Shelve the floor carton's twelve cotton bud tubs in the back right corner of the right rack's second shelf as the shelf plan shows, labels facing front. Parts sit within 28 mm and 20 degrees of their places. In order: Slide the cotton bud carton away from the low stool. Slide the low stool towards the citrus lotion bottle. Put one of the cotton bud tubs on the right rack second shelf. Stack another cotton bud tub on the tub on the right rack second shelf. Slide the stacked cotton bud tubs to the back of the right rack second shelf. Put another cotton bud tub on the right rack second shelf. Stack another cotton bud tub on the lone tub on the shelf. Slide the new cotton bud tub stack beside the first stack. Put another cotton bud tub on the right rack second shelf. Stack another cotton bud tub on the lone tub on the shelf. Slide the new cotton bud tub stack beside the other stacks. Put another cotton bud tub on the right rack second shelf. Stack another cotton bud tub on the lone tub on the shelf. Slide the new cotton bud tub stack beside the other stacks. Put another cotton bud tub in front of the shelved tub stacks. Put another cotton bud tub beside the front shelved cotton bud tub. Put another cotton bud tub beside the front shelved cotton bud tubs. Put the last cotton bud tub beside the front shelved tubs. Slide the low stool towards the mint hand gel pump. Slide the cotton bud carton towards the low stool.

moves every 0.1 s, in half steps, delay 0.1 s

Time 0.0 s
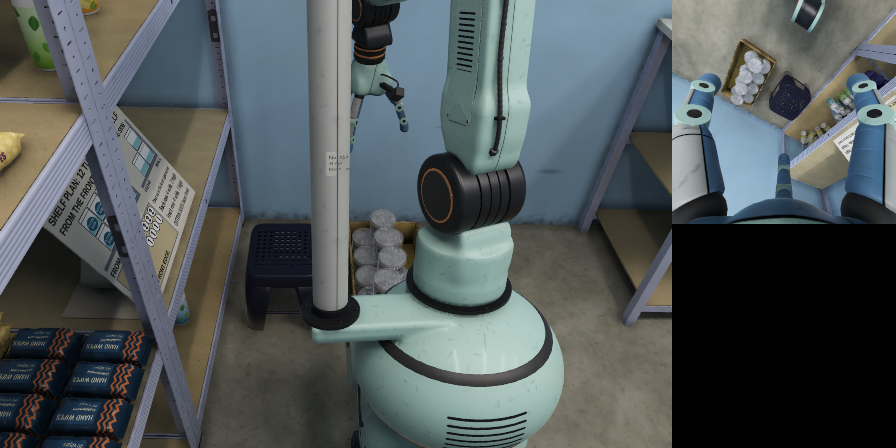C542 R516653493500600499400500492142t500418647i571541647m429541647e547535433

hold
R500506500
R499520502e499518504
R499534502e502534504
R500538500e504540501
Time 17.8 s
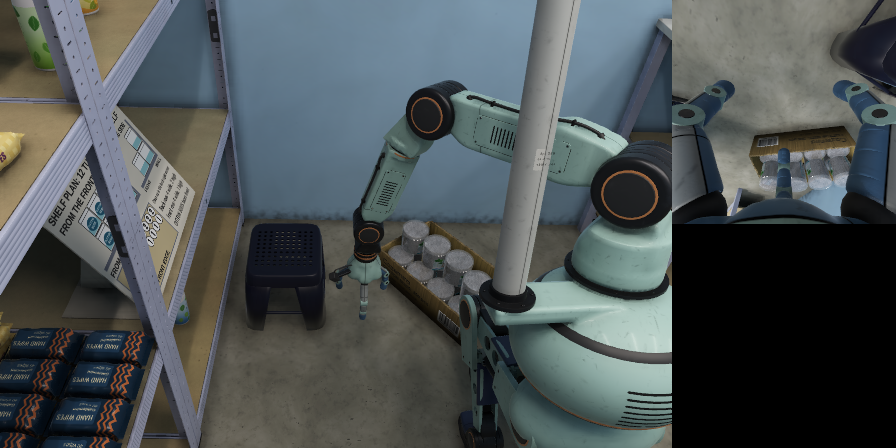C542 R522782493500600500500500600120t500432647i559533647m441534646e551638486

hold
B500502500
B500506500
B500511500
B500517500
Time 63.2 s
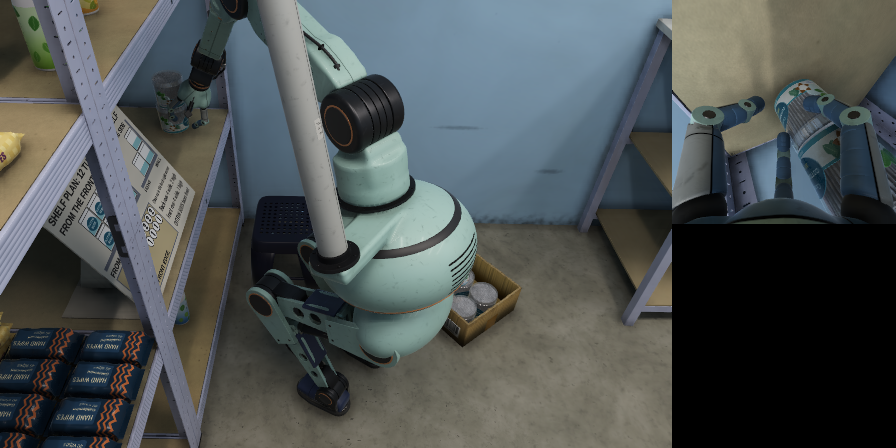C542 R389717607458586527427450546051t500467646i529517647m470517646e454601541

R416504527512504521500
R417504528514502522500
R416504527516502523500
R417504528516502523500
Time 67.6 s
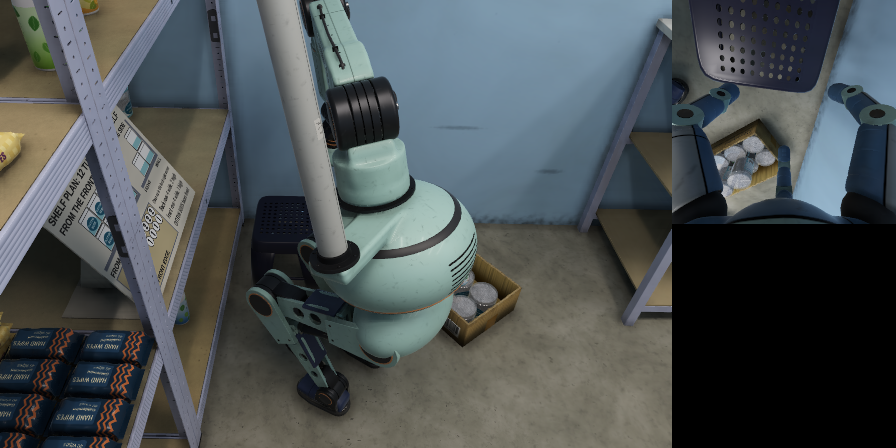C542 R496767593486599504539502592109t500437646i554531647m446531647e493621566

R610560467495538487500
R603564464495536487500
R585570464495532487500
R569574467495526489500
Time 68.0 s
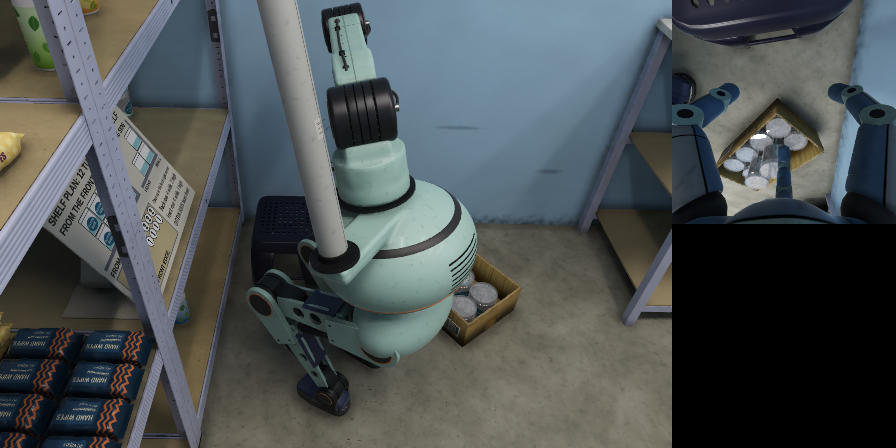C542 R519781586496600502564501577109t500437646i554531647m446531647e505632569

R540560481499514494500
R516542491499504497500
R504522498
hold
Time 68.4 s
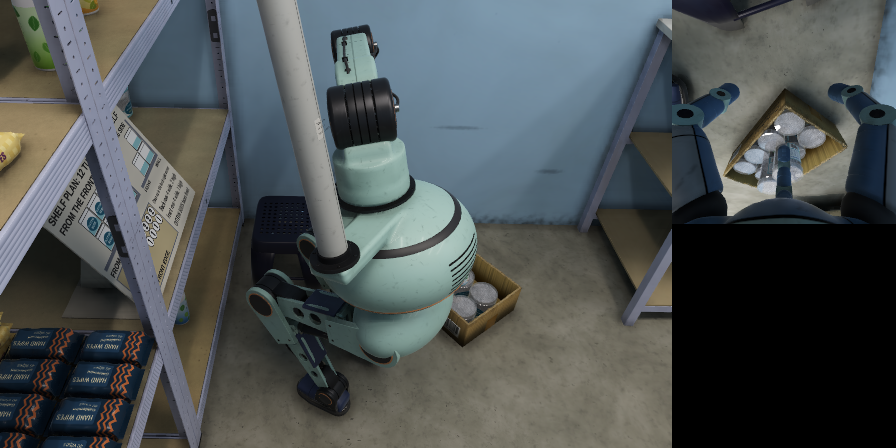C542 R527792581500600500571500571109t500437646i554531647m446531647e511645569

hold
hold
B498498500
B491491500
B483483500
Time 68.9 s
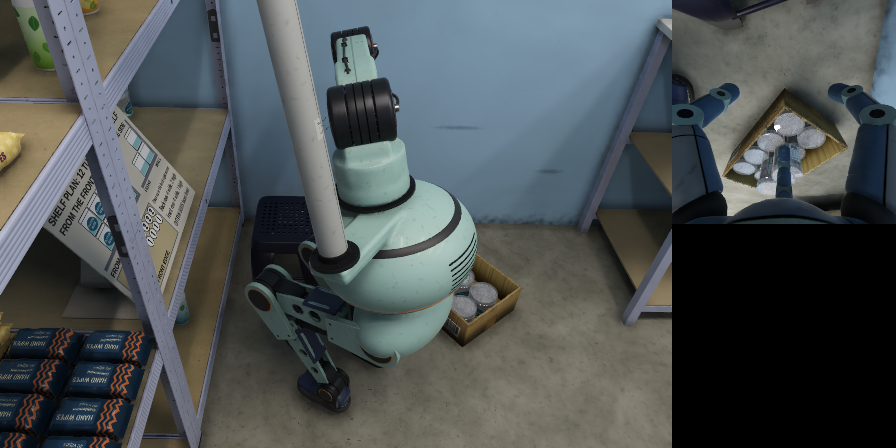C542 R527793582500600500570500571109t500437646i554531647m446531647e511645569

B479480499
B481482499
B488489500
B497496497
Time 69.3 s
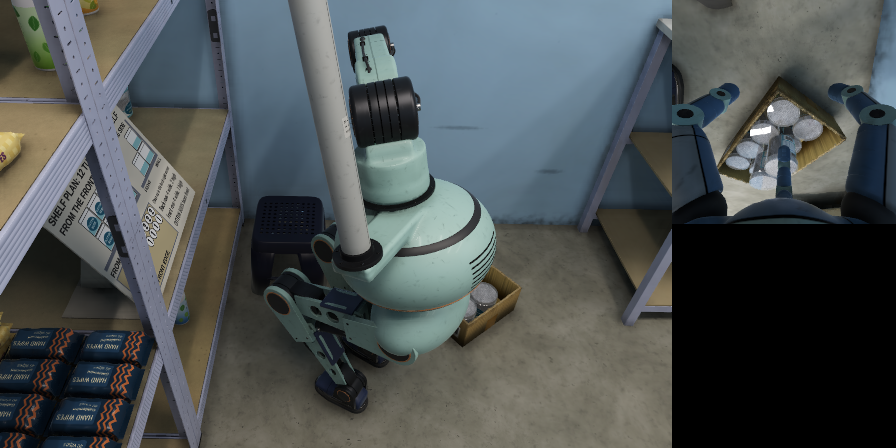C542 R538793583500600500571500571109t500437646i554531647m446531647e522645570

B501501488
B501501476
B501501463
B500500452
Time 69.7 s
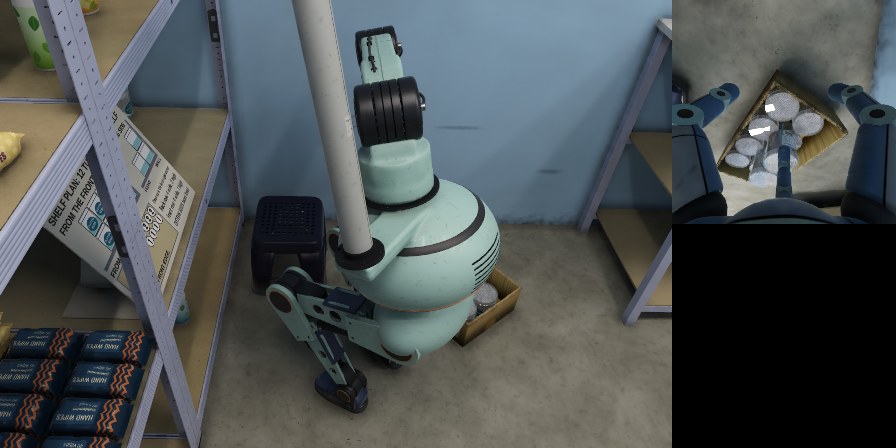C542 R543793583500600500573500568109t500437646i554531647m446531647e526645570

B500500443
B500500435
B500500430
B500499427
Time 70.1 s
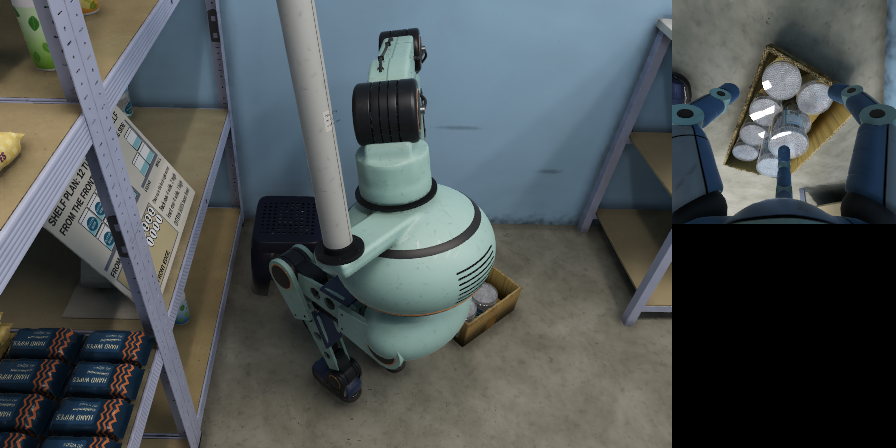C542 R561793578500600500584500555109t500437646i554531647m446531647e542645568

B500499425
B500500427
B500500431
B500500436
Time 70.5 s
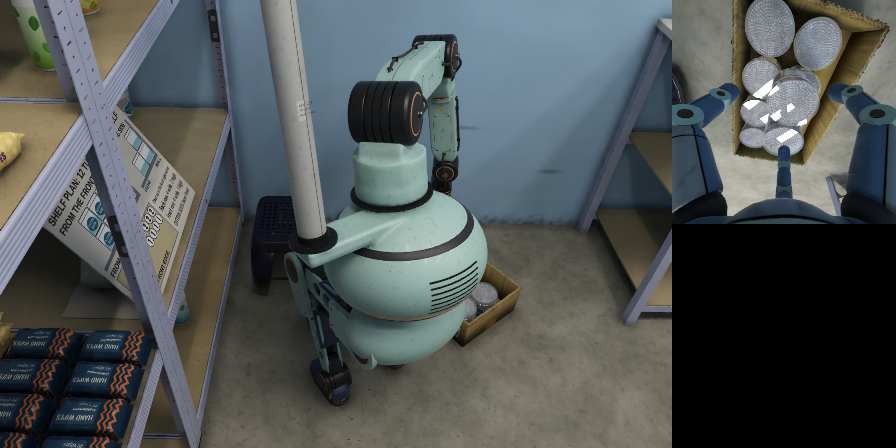C542 R582793567500600500594500535109t500437646i554531647m446531647e562645562

B500500444
B500500454
B500500464
B500500477
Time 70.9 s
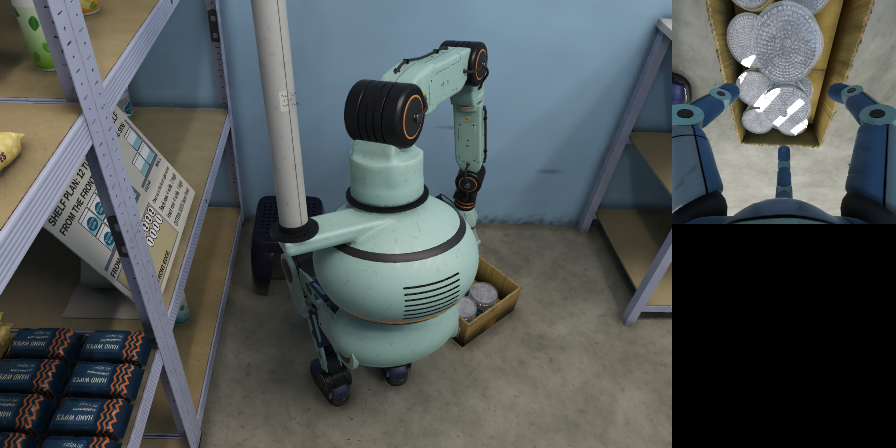C542 R596793555500600500598500518109t500437646i554531647m446531647e575645553

B500500490
hold
hold
B500500500
